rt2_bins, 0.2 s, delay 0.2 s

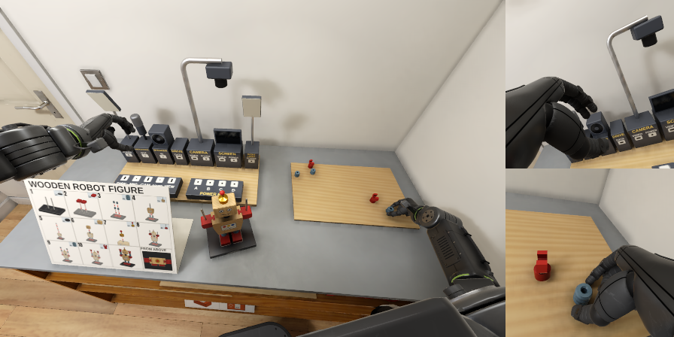R 408 -623 857, 34 25 -91, 58 -81 0, 19, tips 13 17 105, 13 61 105, 5 36 62, -8 34 55, -18 33 50. L 581 200 1214, 38 -34 -86, -92 0 -40, 35, tips 13 -15 104, 20 -63 105, 5 -63 106, -8 -33 55, -18 -33 50. Base. Head -12 48. Camera 130 -18 1541, 65 -14 -74, -21 -98 0

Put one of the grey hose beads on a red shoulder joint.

0 128 128 128 128 128 128 237 128 131 128 128 124 128 128 128 128 128 128 128 128 128 128 128 128 128 128 128 128 142 128 128 128 128 128 128 128 128 128 128 128 128 128 128 128 128 128 128 128 128
